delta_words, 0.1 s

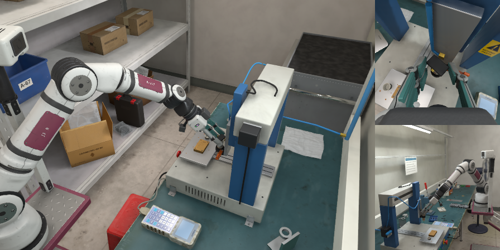R 117 727 858, 68 73 -5, -4 -2 -100, 43. Camera 1753, 0 61 79, 100 0 0

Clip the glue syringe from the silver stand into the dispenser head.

R left 1 up 2 away 1 open 39
